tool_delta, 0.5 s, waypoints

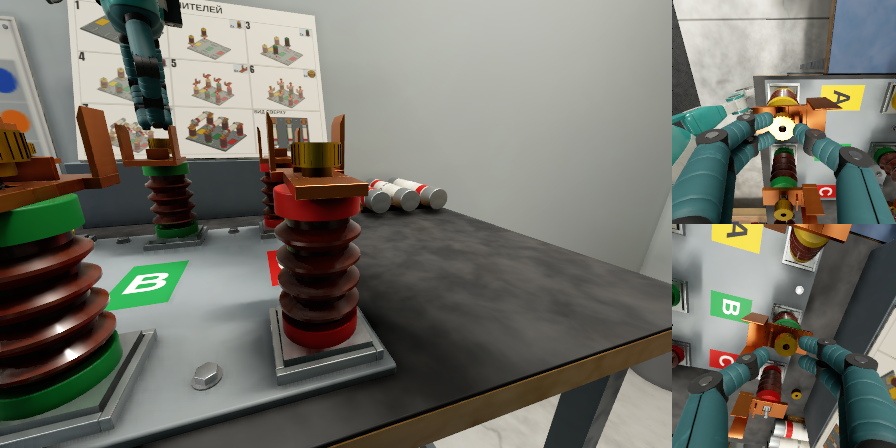R -224 -33 351, 0 100 1, -56 0 83, 30, tips 0 -24 145, 12 23 147, -12 23 147. L -288 -12 73, 0 100 -1, -24 1 97, 18, tips 0 18 145, 12 -19 147, -12 -16 147. Base. Camera 141, 0 29 96, 100 0 0

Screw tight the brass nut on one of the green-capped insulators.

R500502519500500501489t500506500i500494500m500494500 L499500501500499613485t500491497i500508497m500505498 B500500500
